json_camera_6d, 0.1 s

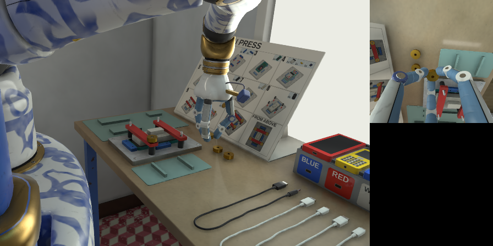R 60 25 790, -6 94 34, -99 0 -17, 19, tips 0 -15 146, 16 10 146, -16 9 146. Base. Camera 359, 6 -94 -35
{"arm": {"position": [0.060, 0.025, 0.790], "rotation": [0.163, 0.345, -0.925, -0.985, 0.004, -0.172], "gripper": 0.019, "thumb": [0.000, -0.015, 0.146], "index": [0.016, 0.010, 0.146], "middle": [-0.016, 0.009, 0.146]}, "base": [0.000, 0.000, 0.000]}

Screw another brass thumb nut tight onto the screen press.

{"arm": {"position": [0.039, 0.014, 0.796], "rotation": [0.527, 0.318, -0.788, -0.848, 0.139, -0.511], "gripper": 0.004, "thumb": [0.000, -0.007, 0.142], "index": [0.006, 0.003, 0.141], "middle": [-0.006, 0.003, 0.141]}, "base": [0.000, 0.000, 0.000]}
